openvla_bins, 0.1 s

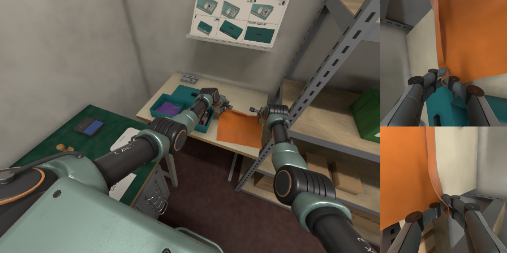R 389 -56 829, 20 -1 98, 32 -94 -7, 0, tips 0 -3 145, 12 4 148, -12 4 147. L 202 -107 876, 50 14 86, -45 89 12, 0, tips 0 6 146, 12 -2 147, -12 -4 147. Base. Head 22 50. Camera 1490, 0 -64 -77

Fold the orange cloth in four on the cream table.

128 128 129 128 128 128 0 128 128 128 128 128 128 128 128 128 128 128 128 128 128 128 0 128 128 128 128 128 128 128 128 128 128 128 128 128 128
